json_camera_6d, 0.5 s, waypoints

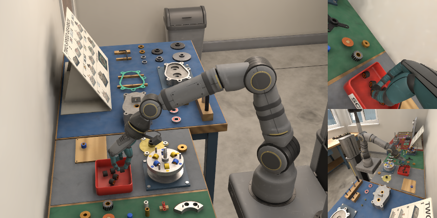R -128 176 1365, 3 82 57, -95 20 -25, 3, tips 13 28 104, 13 50 105, 6 38 53. Base. Camera 979, -1 -83 -56
{"arm": {"position": [-0.128, 0.176, 1.365], "rotation": [0.321, 0.530, -0.785, -0.947, 0.202, -0.251], "gripper": 0.003, "thumb": [0.013, 0.028, 0.104], "index": [0.013, 0.050, 0.105], "middle": [0.006, 0.038, 0.053]}, "base": [0.000, 0.000, 0.000]}

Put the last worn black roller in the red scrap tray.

{"arm": {"position": [-0.155, 0.220, 1.374], "rotation": [0.321, 0.532, -0.784, -0.947, 0.193, -0.257], "gripper": 0.000, "thumb": [0.014, 0.038, 0.101], "index": [0.015, 0.038, 0.101], "middle": [0.006, 0.038, 0.053]}, "base": [0.000, 0.000, 0.000]}
